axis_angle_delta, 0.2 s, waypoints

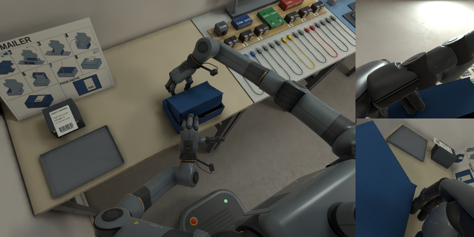R 649 -10 924, -9 3 -100, 15 99 2, 42, tips 17 18 124, 26 76 125, 6 76 125, -13 40 66. L 488 19 967, 75 -59 -29, -36 0 -93, 17, tips 124 -18 46, 24 -48 123, 6 -54 125, -14 -43 56. Base. Camera 213 315 1791, 34 -26 -90, -49 -87 7

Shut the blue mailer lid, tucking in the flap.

right position: 0.0 0.1 0.0; rotation: 0.02 0.95 0.31 0.1; gripper: 4.0; thumb: 0.1 0.2 0.1; index: 0.0 0.0 -0.1; ring: 0.0 0.0 0.0
left position: 0.2 -0.1 -0.2; rotation: -0.01 1.00 0.00 0.7; gripper: 1.6; thumb: 0.1 -0.1 -0.4; index: 0.0 0.0 0.0; middle: 0.0 0.0 0.1; ring: 0.0 0.0 0.0
base: 0.0 0.0 0.0
